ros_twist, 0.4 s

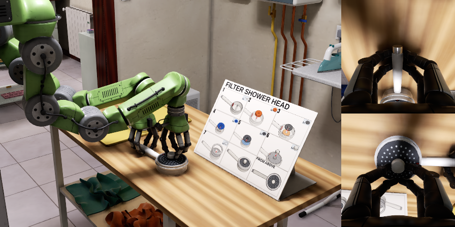R 498 -296 57, 0 0 -100, -12 99 0, 25, tips 19 -20 146, 18 21 146, -18 8 143, -18 -7 143. L 469 -133 17, 0 0 -100, 100 5 0, 17, tips 19 15 146, 18 -18 146, -18 -18 146, -18 16 146. Base. Camera -371 -1481 806, 54 75 -38, 81 -58 0

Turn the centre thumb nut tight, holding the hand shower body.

right_twist: {linear: {x: -0.015, y: -0.033, z: 0.000}, angular: {x: 0.00, y: 0.00, z: -2.10}}
right_gripper: {position: 0.010}
right_thumb: {thumb_x: 0.000, thumb_y: 0.000, thumb_z: 0.000}
right_index: {index_x: 0.000, index_y: 0.000, index_z: 0.000}
right_middle: {middle_x: 0.000, middle_y: 0.000, middle_z: 0.000}
right_ring: {ring_x: 0.000, ring_y: 0.000, ring_z: 0.000}
left_twist: {linear: {x: 0.000, y: 0.000, z: 0.000}, angular: {x: 0.00, y: 0.00, z: 0.00}}
left_gripper: {position: 0.003}
left_thumb: {thumb_x: 0.000, thumb_y: 0.000, thumb_z: 0.000}
left_index: {index_x: 0.000, index_y: 0.000, index_z: 0.000}
left_middle: {middle_x: 0.000, middle_y: 0.000, middle_z: 0.000}
left_ring: {ring_x: 0.000, ring_y: 0.000, ring_z: 0.000}
cmd_vel: {linear: {x: 0.000, y: 0.000}, angular: {z: 0.000}}
